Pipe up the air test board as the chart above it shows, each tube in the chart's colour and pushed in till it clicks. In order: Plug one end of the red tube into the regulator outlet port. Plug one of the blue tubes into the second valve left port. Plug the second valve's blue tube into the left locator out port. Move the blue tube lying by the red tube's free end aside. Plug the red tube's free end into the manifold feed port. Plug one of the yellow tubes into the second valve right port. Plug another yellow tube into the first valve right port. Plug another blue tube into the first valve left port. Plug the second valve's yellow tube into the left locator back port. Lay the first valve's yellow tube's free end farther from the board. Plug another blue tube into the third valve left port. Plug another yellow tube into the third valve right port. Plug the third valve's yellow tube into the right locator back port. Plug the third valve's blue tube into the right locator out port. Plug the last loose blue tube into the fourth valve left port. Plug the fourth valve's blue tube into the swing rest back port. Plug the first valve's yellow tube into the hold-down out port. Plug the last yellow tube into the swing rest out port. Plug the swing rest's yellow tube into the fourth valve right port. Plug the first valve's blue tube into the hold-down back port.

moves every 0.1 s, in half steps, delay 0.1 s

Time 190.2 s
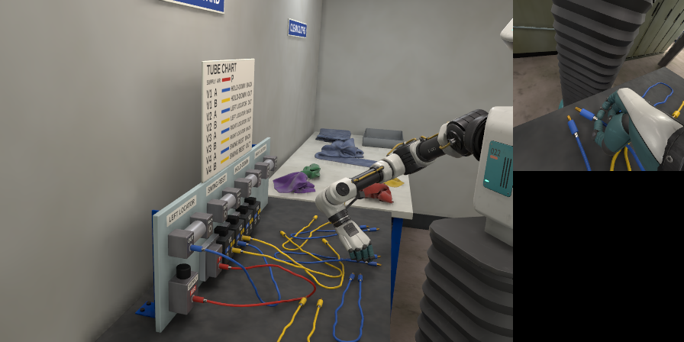C515 R591661574535593514537500407000t517538606i519553608m506545563r490542557l478542551e630584611

R501498498r499501499
R497498497
R484494486502512501500r500501499
R465488471503524503500
R447482456503538503500
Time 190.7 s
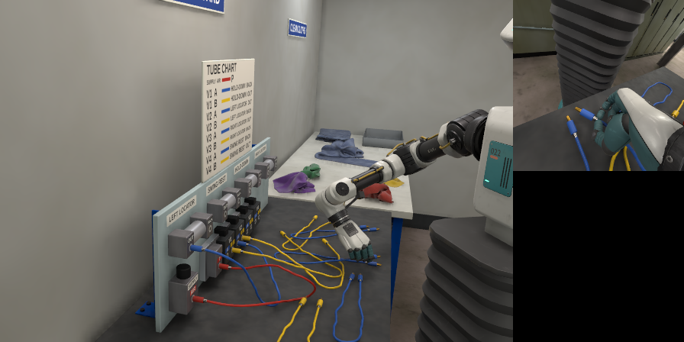C515 R589660572535593513533501405000t517538606i519553608m506545563r490543556l478542551e630585610

R434480446503548503500
R426478445501552503500
R424476446501554503500t503517490i504484489
R425474448499554502500t503519488i504482487
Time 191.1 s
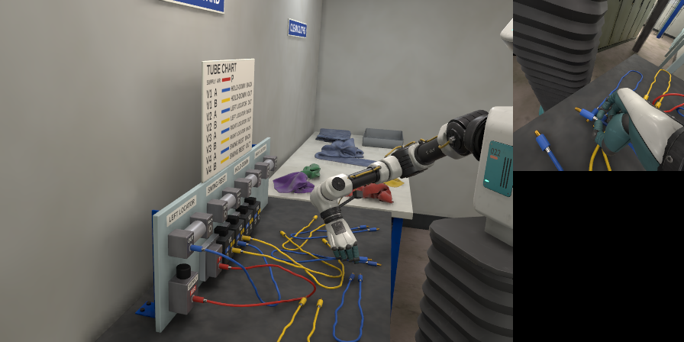C515 R576657562536593503501503400000t517538606i519553608m506545563r490543556l478542551e627589608

R427472452499552502500t504521486i505480485
R424472455499554502500t504524483i505478482
R424474459499554502500
R426474464500554504500i505478481
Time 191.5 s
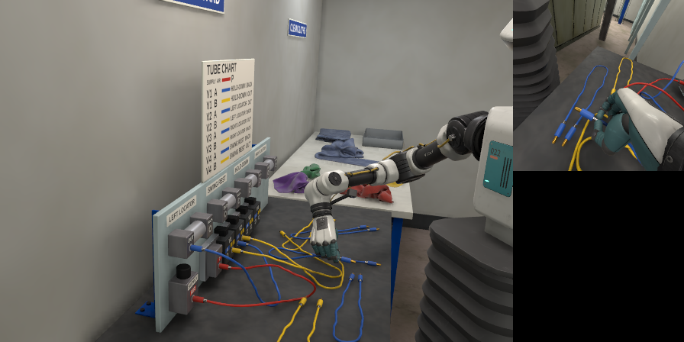C515 R561652553534593490465502406000t517538606i519552608m506545563r490543556l478542551e625594605

R428474470500552504500t504525482i505477481
R428472474500554504500
R428476479498554504500
R431476482498554505500i506476480
